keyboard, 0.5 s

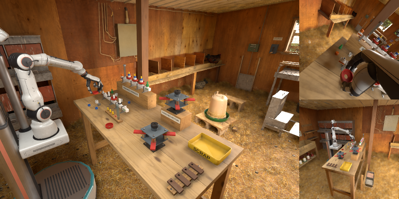R -532 550 1425, -1 100 0, 77 1 63, 50, tips 22 31 176, 34 101 178, 9 102 178, -14 60 80, -31 60 72. Base. Camera 1522, 0 41 91, 100 0 0

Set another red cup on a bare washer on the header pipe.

> d90 r67 s13 x15 ring 0 1 -1
